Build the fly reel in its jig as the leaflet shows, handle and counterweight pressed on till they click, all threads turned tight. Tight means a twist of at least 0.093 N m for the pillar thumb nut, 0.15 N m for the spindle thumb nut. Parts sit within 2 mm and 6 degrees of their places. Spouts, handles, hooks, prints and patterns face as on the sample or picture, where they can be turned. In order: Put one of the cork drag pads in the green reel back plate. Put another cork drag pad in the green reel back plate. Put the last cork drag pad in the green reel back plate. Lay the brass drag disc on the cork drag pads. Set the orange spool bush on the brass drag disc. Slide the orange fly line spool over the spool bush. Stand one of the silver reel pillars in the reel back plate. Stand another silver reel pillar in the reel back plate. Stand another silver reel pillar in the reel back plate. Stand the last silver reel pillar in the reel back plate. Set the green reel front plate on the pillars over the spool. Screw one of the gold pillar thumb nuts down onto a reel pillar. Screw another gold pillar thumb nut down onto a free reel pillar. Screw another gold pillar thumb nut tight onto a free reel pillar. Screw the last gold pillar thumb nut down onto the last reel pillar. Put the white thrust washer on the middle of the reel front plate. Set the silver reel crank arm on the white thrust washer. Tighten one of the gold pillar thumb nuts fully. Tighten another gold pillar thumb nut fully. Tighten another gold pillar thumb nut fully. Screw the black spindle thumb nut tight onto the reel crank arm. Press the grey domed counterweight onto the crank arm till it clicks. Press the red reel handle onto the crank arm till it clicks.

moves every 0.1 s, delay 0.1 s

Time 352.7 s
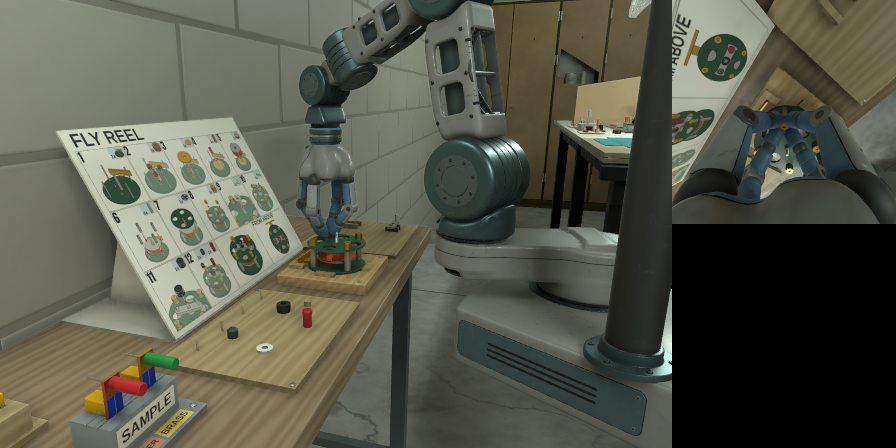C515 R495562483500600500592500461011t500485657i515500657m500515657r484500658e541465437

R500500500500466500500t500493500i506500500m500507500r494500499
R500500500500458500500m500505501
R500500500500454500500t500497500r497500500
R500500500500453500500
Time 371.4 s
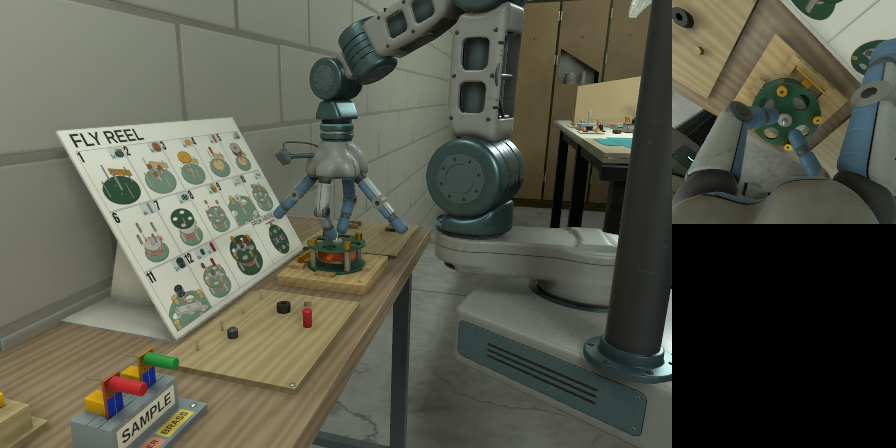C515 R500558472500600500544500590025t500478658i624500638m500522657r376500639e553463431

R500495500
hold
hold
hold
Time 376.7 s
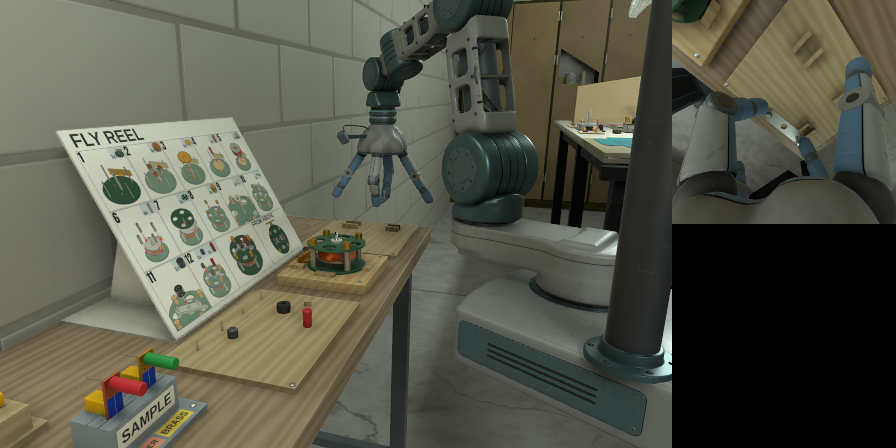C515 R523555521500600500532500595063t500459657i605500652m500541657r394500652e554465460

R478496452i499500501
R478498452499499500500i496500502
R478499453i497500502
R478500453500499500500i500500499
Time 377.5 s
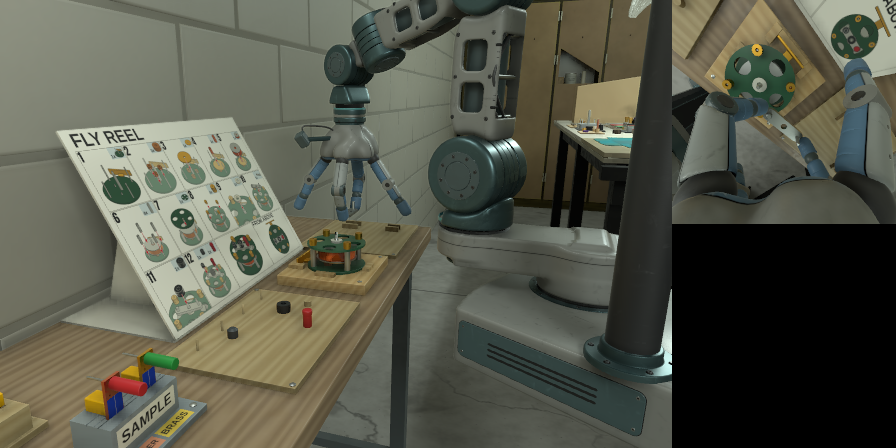C515 R504554481500600501531499595063t500459657i603500653m500541657r392500651e555463435

R486503471
R492506483
R497505493
hold
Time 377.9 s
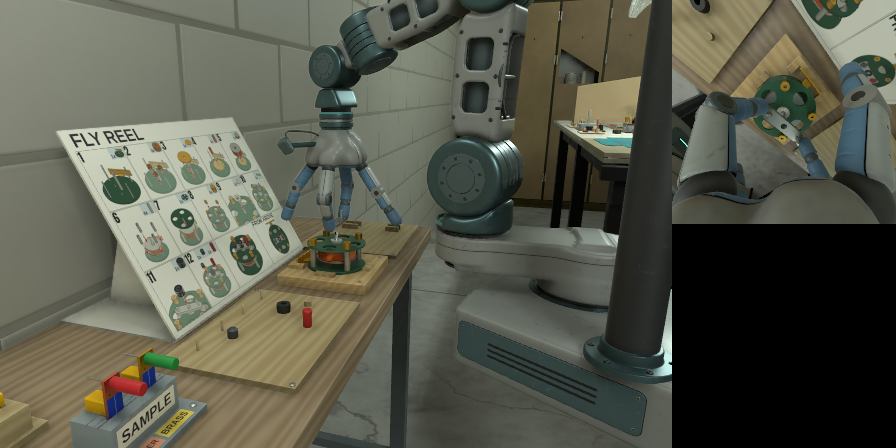C515 R500555472500600500530500595063t500459657i598500655m500541657r391500651e554463432

hold
hold
hold
R500504501
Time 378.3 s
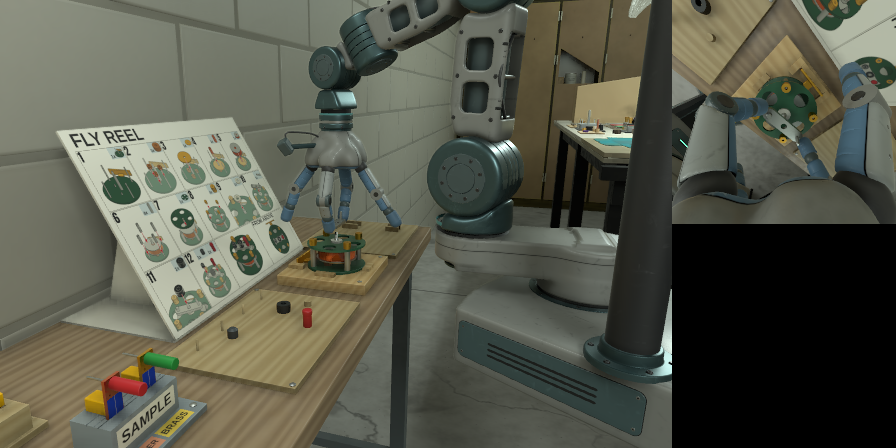C515 R500555472500600500530500595063t500459657i598500655m500541657r391500651e554463432

R500509501
R500513500
R500513500
R500510500
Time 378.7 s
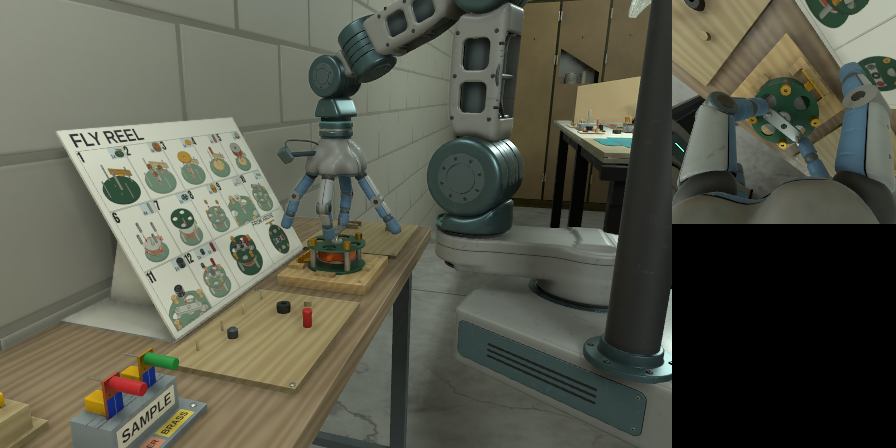C515 R500560472500600500530500595063t500459657i598500655m500541657r391500651e552463434

R500507500
R500504500
R500501500
hold
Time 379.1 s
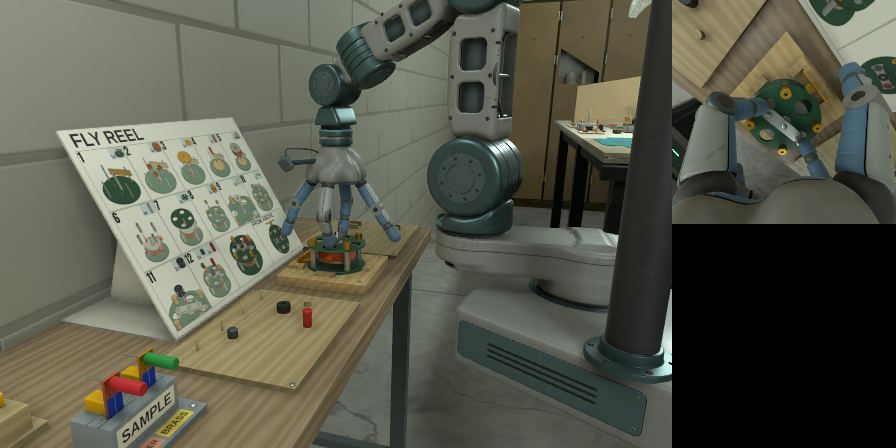C515 R500562472500600500530500595063t500459657i598500655m500541657r391500651e551463434

hold
R500501500
R500502500
hold
hold
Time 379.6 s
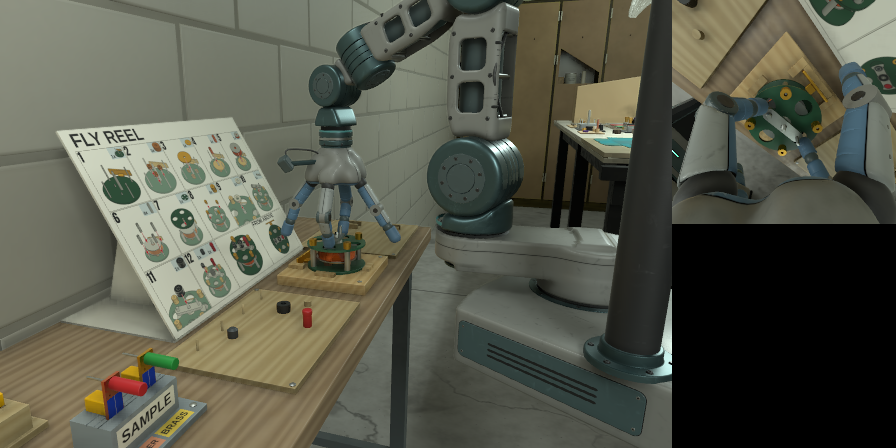C515 R500563472500600500530500595063t500459657i598500655m500541657r391500651e551463434

hold
Rt500505499i499500500m500490497
Rt500502500i499500500m500497499
Rt500499500i501500500m500501500
Rt500497500i501500500m500503500
Rt500496500m500504500
hold
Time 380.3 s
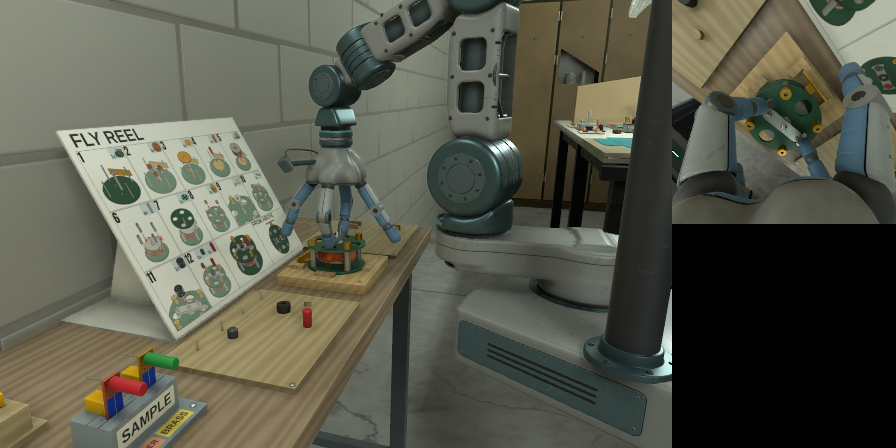C515 R500563472500600500530500595066t500458657i598500655m500542657r391500651e551463434

Rt500496500
Rt500496500m500505501
hold
Rt500498500
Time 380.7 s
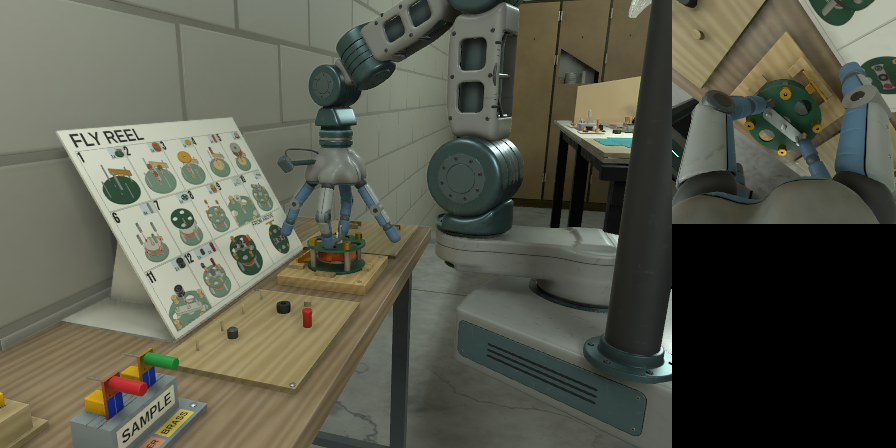C515 R500563472500600500530500595072t500454657i598500655m500545657r391500651e551463434

Rt500500501m500504500
R500497501t500501500
R500491501m500504501
R500483500i508500496m500500501r495500496
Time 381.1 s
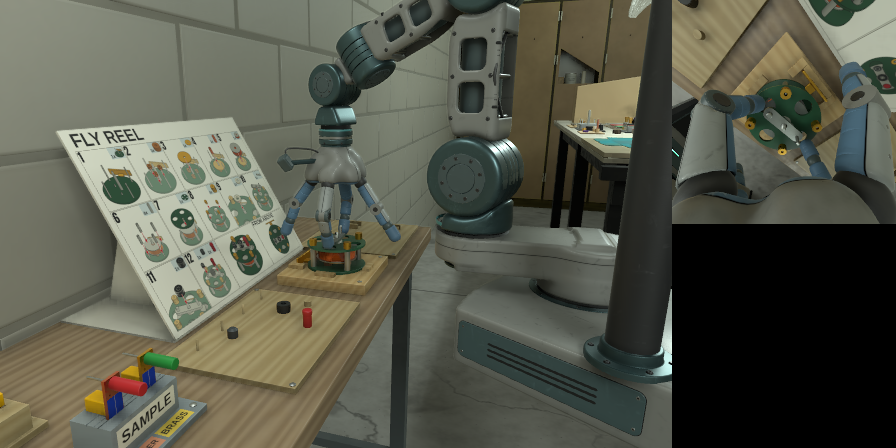C515 R500561472500600500530500595075t500454657i598500655m500548657r391500651e552463434

R501478499t500499500i515500491r490500492
R500480500i515500491r490500492
R500485501i514500490m500499500r491500492
Ri511500492r493500494
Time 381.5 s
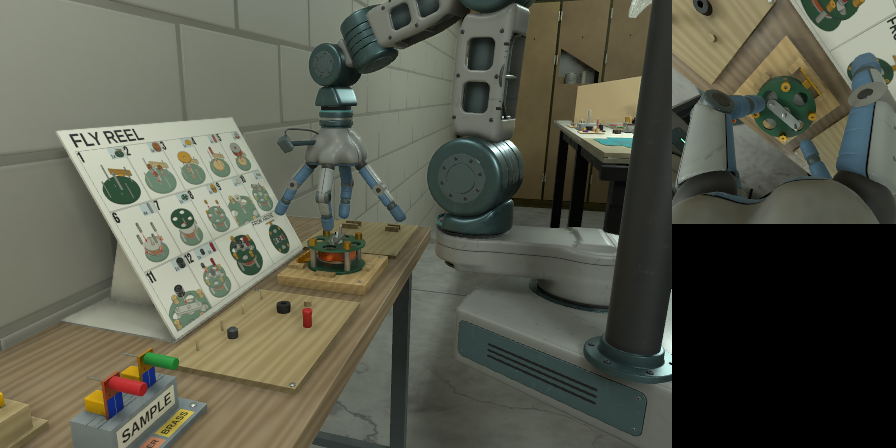C515 R500553472500600500530500595075t500453657i613500647m500547658r382500643e555464432

R500498500i509500493
Rr496500497
R500500500i505500496
Rt500499501i503500498
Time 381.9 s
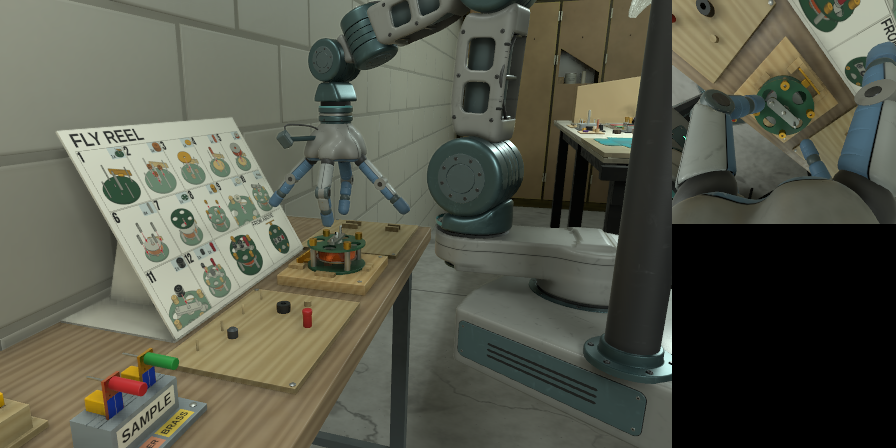C515 R500552472500600500530500595075t500453657i622500640m500547658r376500638e555464432

Rt500493502i498500502m500507501r504500503
Rt500478504i487500510m500522503r514500510
Rt500464502i476500516m500535502r524500516
Rt500464499i474500516m500536500r526500516
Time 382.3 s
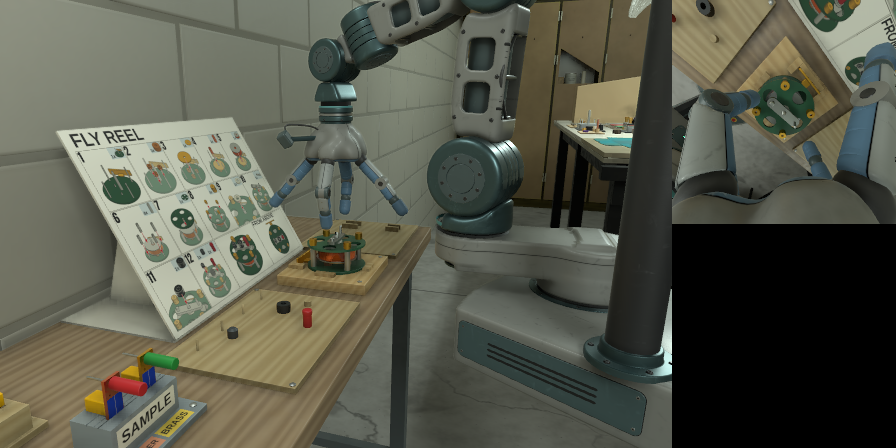C515 R500552472500600500530500595114t500432661i613500647m500565661r387500647e555464432

Rt500475497i480500511m500528497
Rt500487497i489500505
hold
hold
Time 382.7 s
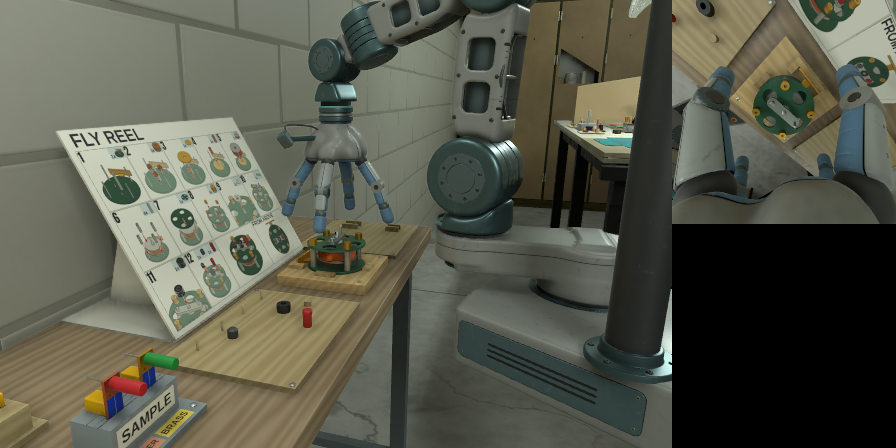C515 R500552472500600500530500595160t500407658i594500657m500592658r406500657e555464432

R498495496500496500500t500506499i494500500m500496499r507500500
R496491492500492500500t500512500i488500500m500489499r513500500
R495492486500487500500t500511500i488500500
R493496483500483500500t500511500i489500500m500489500r510500500
